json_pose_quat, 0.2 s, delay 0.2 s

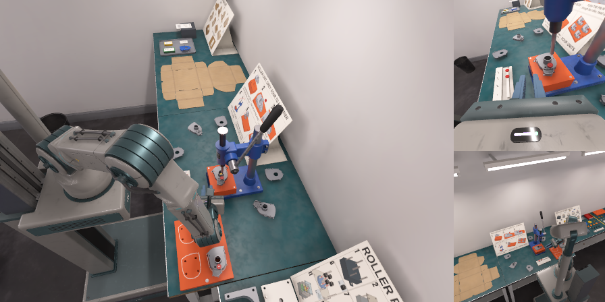R 447 -65 104, 14 89 -43, 98 -17 -4, 15. Camera 398 -526 888, 16 62 -77, 98 -22 2
{"arm": {"position": [0.447, -0.065, 0.104], "rotation": [0.357, -0.653, -0.536, -0.398], "gripper": 0.015}}

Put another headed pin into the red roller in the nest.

{"arm": {"position": [0.350, -0.038, 0.066], "rotation": [0.378, -0.610, -0.591, -0.370]}}
